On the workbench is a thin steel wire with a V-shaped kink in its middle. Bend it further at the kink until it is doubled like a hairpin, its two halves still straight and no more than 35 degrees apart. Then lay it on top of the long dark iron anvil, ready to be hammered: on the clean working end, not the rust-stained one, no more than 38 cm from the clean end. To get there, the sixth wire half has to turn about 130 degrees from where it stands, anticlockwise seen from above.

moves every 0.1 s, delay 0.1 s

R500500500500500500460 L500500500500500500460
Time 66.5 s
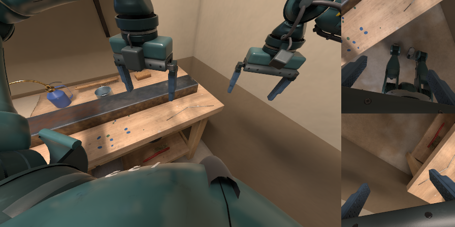C548 R564562317500600499406500533110e611521261 L485550306500600500595500468110e412509312

R499502501499502503460 L501504503500502500460
R497506503498506507460 L503511509500504500460
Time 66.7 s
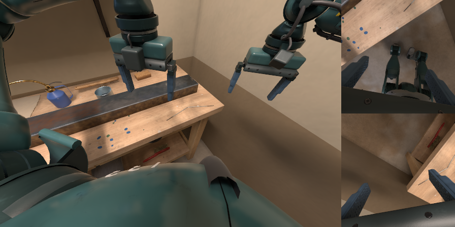C548 R563562317499600499406499534099e611522261 L485551306500600500594500467095e412510312

R495511506496511513460 L506519516500507500460
R493514509494515517460 L509525521500509500500
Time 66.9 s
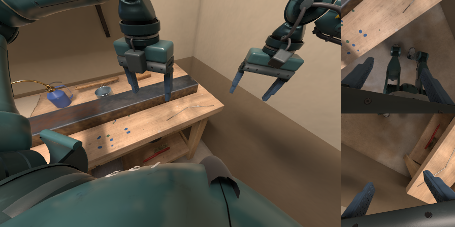C548 R562564318490599497409492541081e612524261 L487555309500600500593500462077e413512313

R491516510493517520463 L510529523500511500500
R491516510493517520500 L509530524500511500500
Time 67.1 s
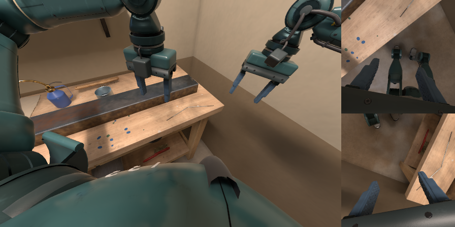C548 R560568320476597494417482552063e613529261 L489561314500600499590500455059e415515315

R492515510493517520500 L509531524501511500500
R491514511494517520500 L509531523501511500500
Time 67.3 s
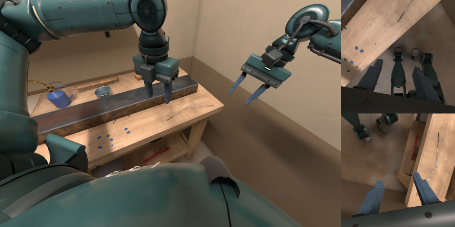C548 R559571322461592493427474563045e614533260 L491567319500600500586500448055e416519317

R492514512494517521500 L509531522500511500500e509514508
R492515512494517521500 L509531523500511500500e509512507
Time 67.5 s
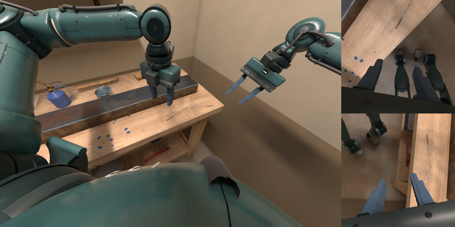C548 R557574325447585495440467573044e615539259 L493574324500600499581500442055e418522319

R492514512493517520500 L509531522501511500500
R492514512493517520500 L509532522501511499500
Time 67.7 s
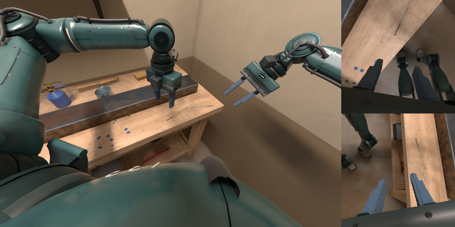C548 R555577327435576498455463581044e616544258 L494580329499600500576500435055e421524321

R493513513494517521500 L508533520500511499500
R494514513494517520500 L507533519500511500500
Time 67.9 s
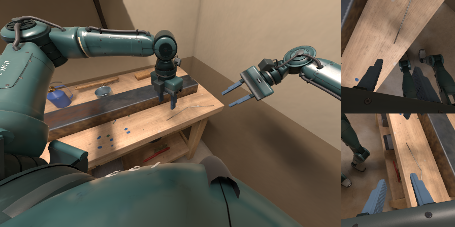C548 R554580330424565504471461588044e617549256 L496587333500600499571500429055e423528322

R495511511494515518500 L506530515501510500500
R496509509495512514500 L504524509501507500500
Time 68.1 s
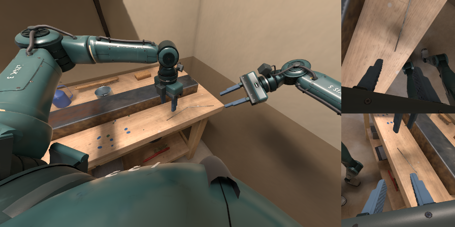C548 R552582332417555510487463592044e617554254 L498594337500600500565500424055e425532323

R497505505498507508500 L501515504501504500500
R499502502499503503500
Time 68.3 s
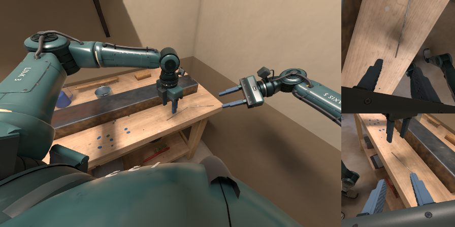C548 R552583334414549514495464593044e617557253 L498598338499600500563500422055e426534324

R500500500500501501500 L500501500
R500500500
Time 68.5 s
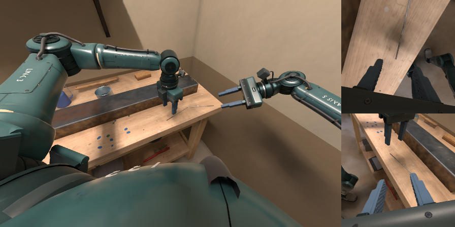C548 R552583334414548515496464593044e617557253 L498598338500600500562501422055e426534324

L500500500500500500470
L500509501
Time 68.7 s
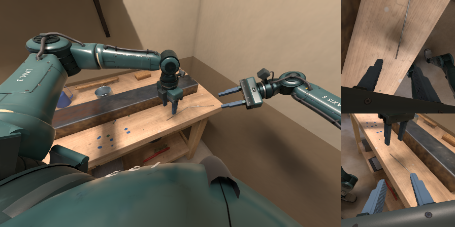C548 R552583334414548515496464593044e617557253 L498598338500600500562501422055e426534324

L500524502e501508501
L500535502e504514502
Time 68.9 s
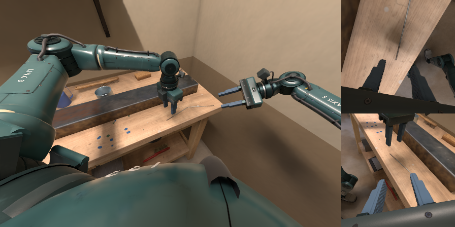C548 R552583334414548515496464593044e617557253 L498602338500600500562501422037e426535324

L500537502e505515502
L500527501
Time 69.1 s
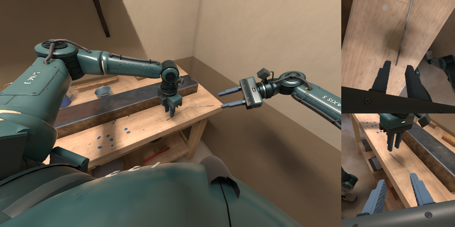C548 R552583334414548515496464593044e617557253 L498610339499600500562501422025e427539324

L500512500500500499500
hold
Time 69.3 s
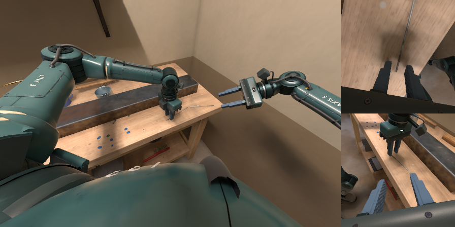C548 R552583334414548515496464593044e617557253 L498613339500600500562500422025e427540324

hold
hold
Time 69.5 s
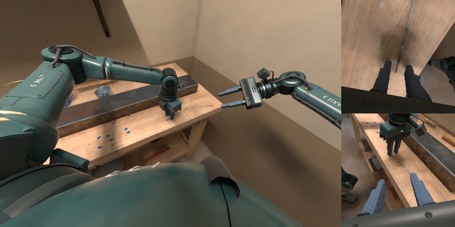C548 R552583334414548515496464593044e617557253 L498613339500600500562500422025e427540324

L500501500
L499502500
L499503500
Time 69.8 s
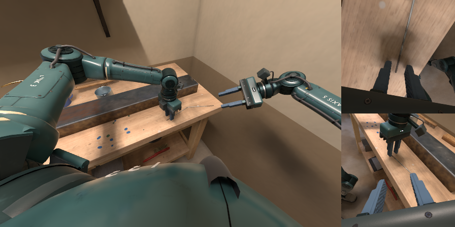C548 R552583334414548515496464593044e617557253 L498614339500600500562500422025e427540324

L500504501
L500504501
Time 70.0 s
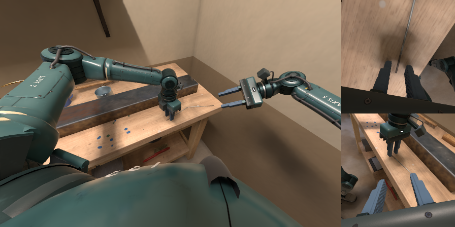C548 R552583334414548515496464593044e617557253 L498614339500600500562500422025e427541324

L500504500
L500504500
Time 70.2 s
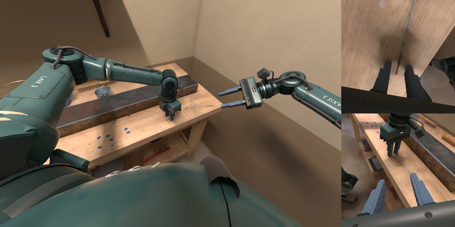C548 R552583334414548515496464593044e617557253 L498615339500600500562500422025e427541324

L500504500
L500504500
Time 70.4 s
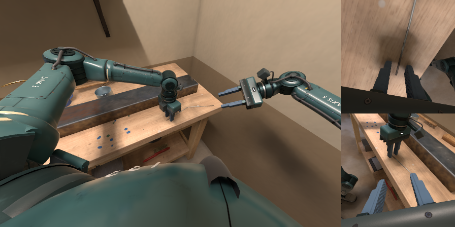C548 R552583334414548515496464593044e617557253 L498616339500600500563500422025e427541324

L500505500
L500505500
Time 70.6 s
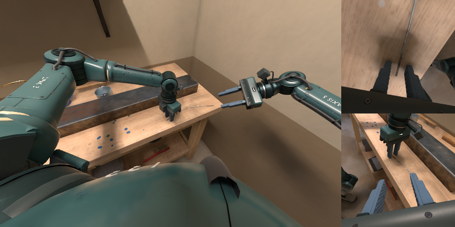C548 R552583334414548515496464593044e617557253 L498617339500600500563500422025e428542324

L500500500
hold
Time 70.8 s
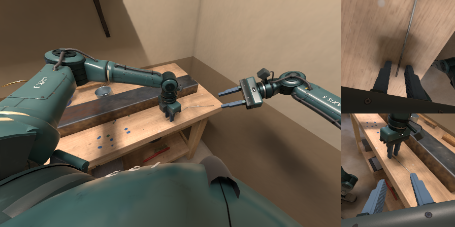C548 R552583334414548515496464593044e618557253 L498617339500600500562500422025e428542325

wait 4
L500500500500500500474
hold
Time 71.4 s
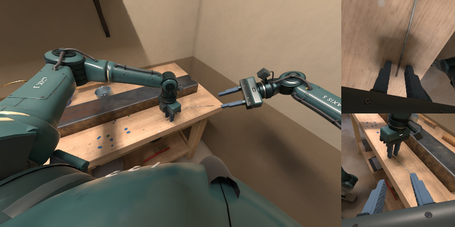C548 R552583334414548515496464593044e617557253 L498617339500600500562500422025e427542324

hold
hold
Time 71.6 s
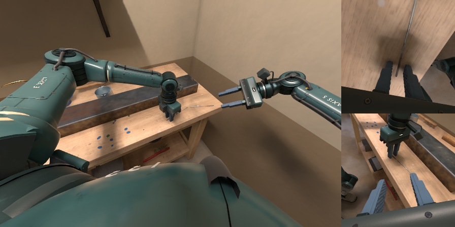C548 R552583334414548515496464593044e617557253 L498617339500600500562500422012e427542324

hold
hold
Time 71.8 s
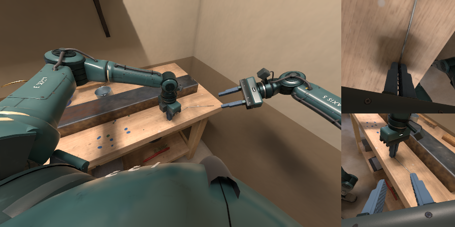C548 R552583334414548515496464593044e617557253 L498617339500600500562500422002e427542324

hold
hold
R498500502498504505500 L500491501
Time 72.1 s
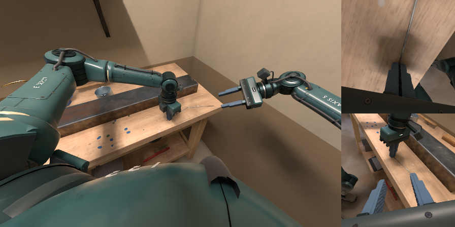C548 R552583334414548515496464593044e617557253 L498617339500600500563500422002e427542324

R496501504497508510500 L498481503500503500500
R494502505495513515500 L493470510500511500500
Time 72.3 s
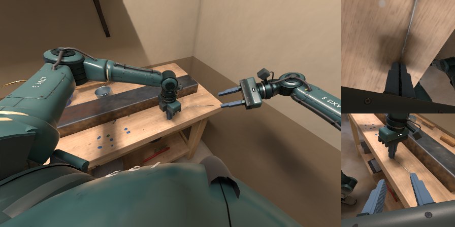C548 R551583335411543518503466594044e618559251 L498613339500600500561500421002e427540324

R493502507494516519500 L488465517500520500500
R493502508493518521500 L483465525500524501500
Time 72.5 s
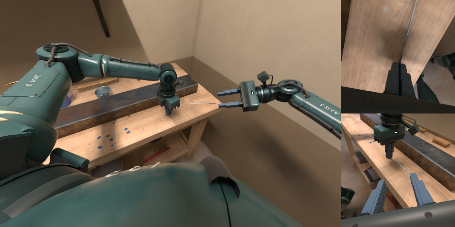C548 R550584336409532527518471594044e618564248 L495606343500600500550500413002e424537323

R494502508493518521500 L479469530500525501500
R494502508493518521500 L476475534500525500500
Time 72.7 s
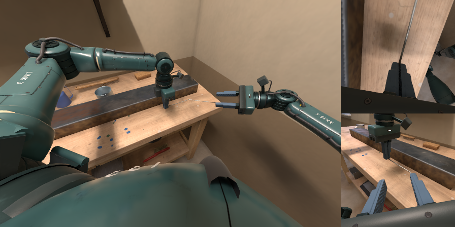C548 R548584338409519538534480592044e618569245 L491599349500600500533500406002e422535323

R494502508494517521500 L476480535500524500500
R496502506495514517500 L479486529501520501500e496494498
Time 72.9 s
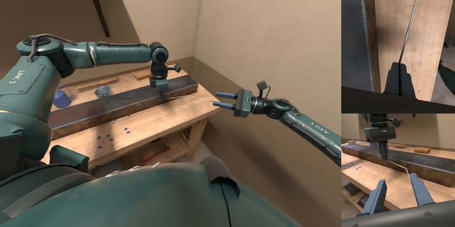C548 R547584340413508548548491587044e617574241 L486595356500600499516499401002e420534322

R498502505496510512500 L485491522501515501500e497494498
R499501503498506507500 L492496512501509500500
